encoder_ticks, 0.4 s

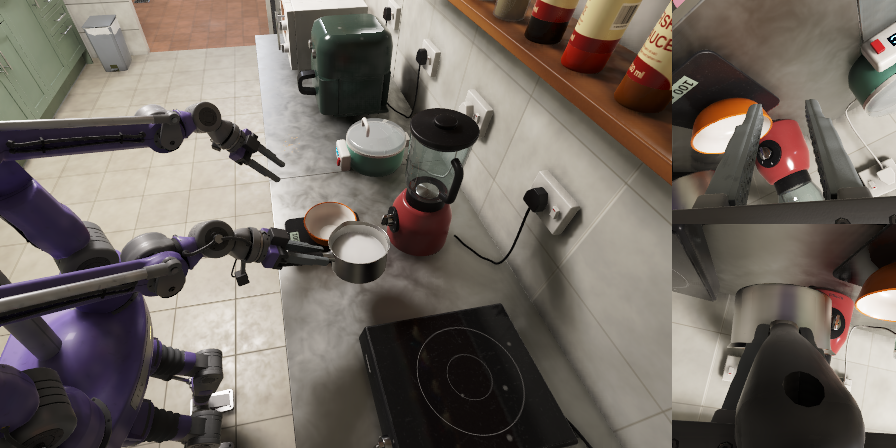R joints -31 -5 112 -45 34 41, 480 34 1026, 84 9 -53, -19 97 -13, 25. L joints 32 -13 103 32 50 -74, 413 351 1016, 65 -1 -76, 38 87 32, 38. Torso joints 268. Camera 421 -437 1658, 13 66 -74, 98 -19 1
1690,1988,3324,1538,2438,2511,25,2415,1898,3222,2417,2619,1204,38,268

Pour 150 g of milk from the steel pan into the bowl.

1682,1979,3335,1504,2428,2532,0,2415,1897,3223,2418,2619,1203,38,268
